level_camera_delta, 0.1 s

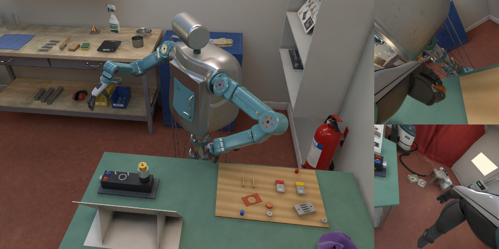R -504 1034 1439, 0 100 0, -83 0 -56, 96, tips 15 -12 123, 21 106 124, 4 106 125. L 122 1186 1146, 1 100 0, 36 -1 -93, 16, tips 15 -32 124, 24 -63 125, 6 -62 125. Base. Camera 1283, -1 64 77, 100 1 0

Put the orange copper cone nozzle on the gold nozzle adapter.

R500500500 L455481486501482501485t501486495i498508498m500507497 B500500500
